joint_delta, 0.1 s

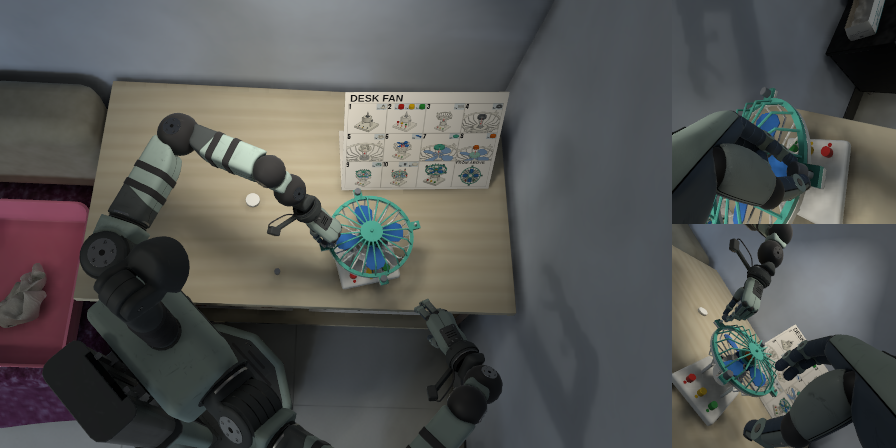R joints 152 75 41 92 48 -58 -115, 458 -329 310, 14 36 -92, 33 86 39, 52, tips 13 7 105, 20 72 105, 6 72 105, -8 34 55. L joints 99 27 94 104 59 -4 -79, 460 -24 192, 0 0 -100, -34 94 0, 4, tips 13 -27 105, 13 -51 106, 6 -38 55, -8 -35 49. Torso joints 702. Base. Camera 80 -349 1580, 29 23 -93, 72 -70 5

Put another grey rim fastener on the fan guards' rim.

R500500500500500500500499t500500500i500500500m500500500r500500499 L495501496501495505496496t500492498i501507498m500500500r500500501 B500500500
